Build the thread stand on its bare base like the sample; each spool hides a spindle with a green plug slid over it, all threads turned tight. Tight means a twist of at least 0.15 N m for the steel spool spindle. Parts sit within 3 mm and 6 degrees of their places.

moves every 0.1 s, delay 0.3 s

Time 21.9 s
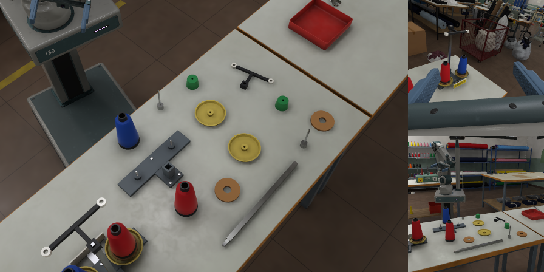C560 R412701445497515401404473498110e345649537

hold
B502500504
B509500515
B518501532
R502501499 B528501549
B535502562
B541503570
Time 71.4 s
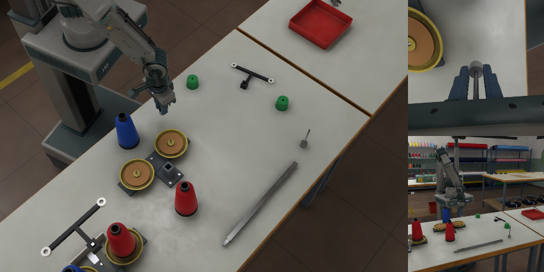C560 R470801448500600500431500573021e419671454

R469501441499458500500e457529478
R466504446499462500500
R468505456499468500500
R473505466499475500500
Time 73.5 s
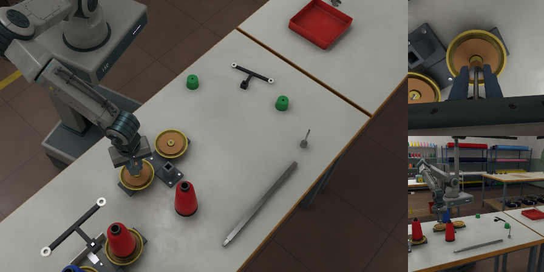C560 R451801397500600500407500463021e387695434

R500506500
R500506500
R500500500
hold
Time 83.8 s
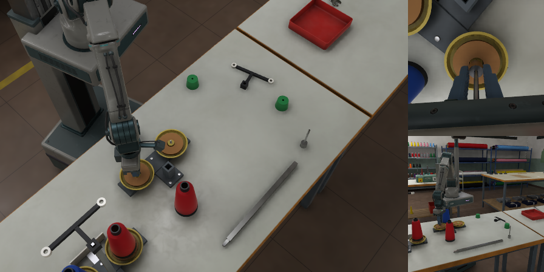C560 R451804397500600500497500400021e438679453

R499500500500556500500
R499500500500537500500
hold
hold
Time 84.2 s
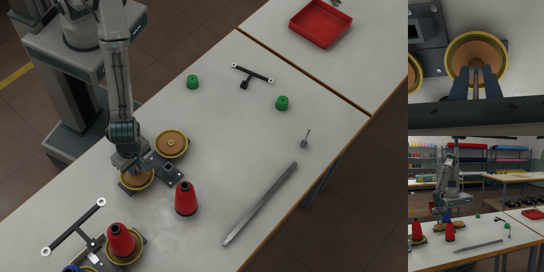C560 R451804397500600500424500435021e446680457

hold
R499499500500476501510
R499499500500453501500
R500498500499440500500e477492491
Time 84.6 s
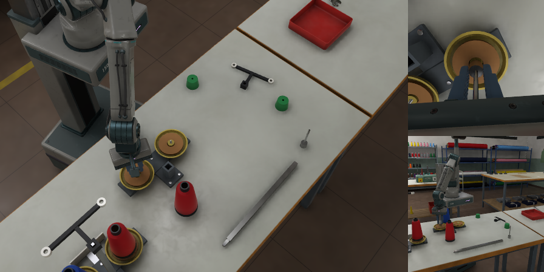C560 R452804397501600500407501464021e449682458

R500498500500440500500
R500498500500440500500
R501500500500440500500
R501500500499440500500
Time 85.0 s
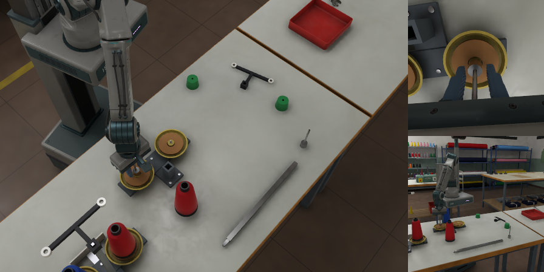C560 R451803397500600500437500423031e444680456

R500500500499440500500e476497491
R500500501500440500500
R500500500500440500500
R500500500500440500500
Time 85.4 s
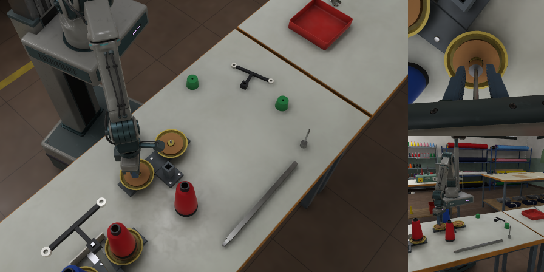C560 R451803397500600499515499401031e436678453

R500500500500440500500
R500500500500440500500
R500500500499440500500e477503491
R500499501499440500500
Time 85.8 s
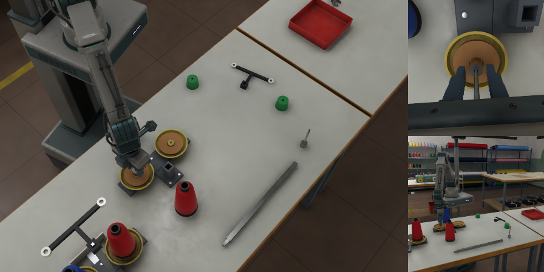C560 R451803397501600499584499445031e427678450

R500499501500440500500
R501500500500440500500
R500501500499440500500e477508490
R500500500499440500500
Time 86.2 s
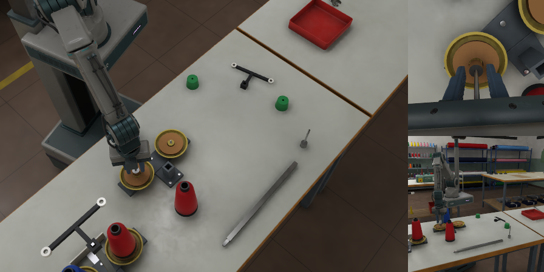C560 R451803397501600499597499526031e418679446

R500500500499440500500
R500500500500440501500
R500500500499440501500
R500500500499440500500e478512491
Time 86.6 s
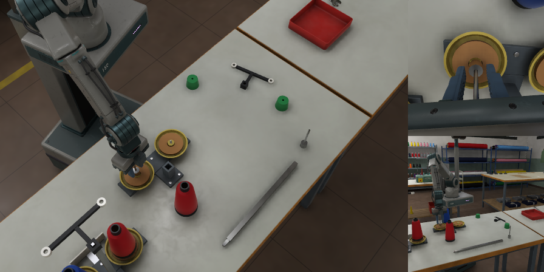C560 R451803397501600500546500589031e409681442

R500500500500440500500
R499500500500441500500
R500500500499440500500
R500500501499440500500e481515493
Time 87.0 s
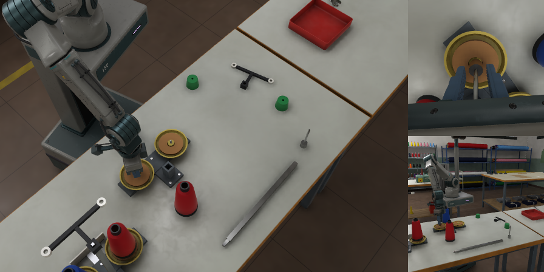C560 R452803397501600500464500593031e401685439

R500501501500440500500
R500502500500440500500
R500502500499448500500
R500501500500486500500
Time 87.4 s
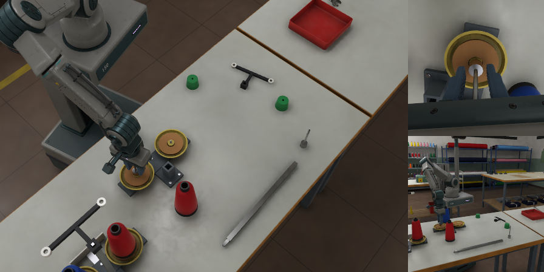C560 R451803397500600500411500546031e393691436

R500500500500529500469e506494502
R501500500500555500500
R500500500500560500500
R500500500501560500500
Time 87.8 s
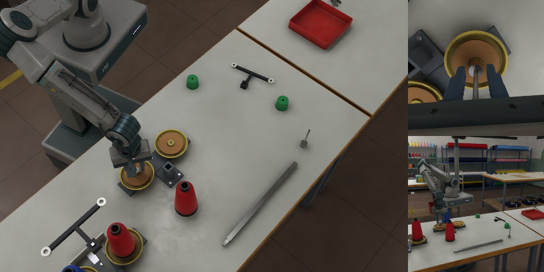C560 R451804397500600500404500473031e389696434

R500500500501561500500e516487507
R500500500501561500500
R500500500500560500500
R500500500501560500500
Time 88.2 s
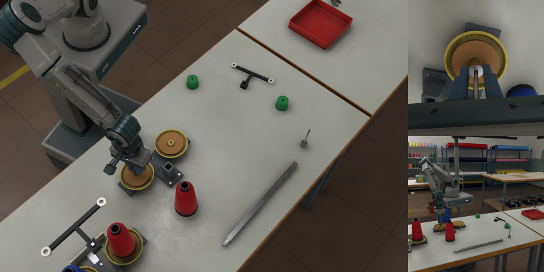C560 R451804397500600500414500552021e395690436

R500500501501560500500
R500500501501560500500
R500500500501560500500e520491508
R500500500501560500500
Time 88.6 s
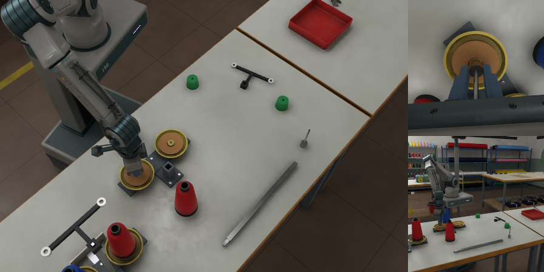C560 R451804397501600500482500598021e403685439

R500500500501560500500
R500500500501560500500
R500500500501560500500e519495508
R500500500501560500500
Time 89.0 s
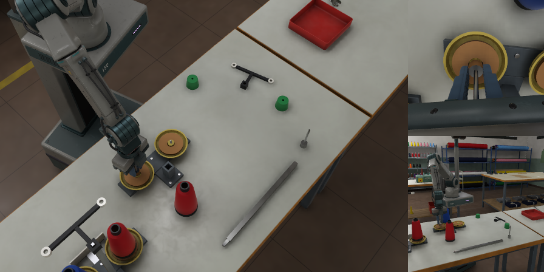C560 R451804397501600499561500579021e411681443

R500500500501560500500
R500500500500560500500
R500500500500560500500
R499500500500560500500
